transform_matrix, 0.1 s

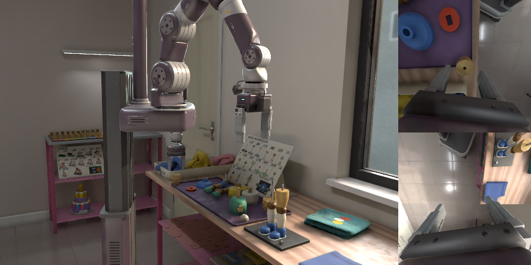R 302 -394 441, 0 0 -100, 81 58 0, 94. L 74 561 104, 0 0 -100, -98 -21 0, 64. Base. Camera 92 -1397 606, 5 99 -15, 100 -5 1
right matrix: -0.584 0.812 -0.002 0.302 0.812 0.584 0.000 -0.394 0.001 -0.002 -1.000 0.441; gripper: 0.094
left matrix: 0.208 -0.978 0.001 0.074 -0.978 -0.208 -0.001 0.561 0.001 -0.001 -1.000 0.104; gripper: 0.064
base: 0.000 0.000 0.000

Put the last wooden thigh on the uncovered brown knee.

right matrix: -0.584 0.812 -0.003 0.302 0.812 0.584 0.002 -0.394 0.003 -0.001 -1.000 0.441
left matrix: 0.206 -0.978 0.000 0.074 -0.978 -0.206 -0.002 0.561 0.002 0.000 -1.000 0.094
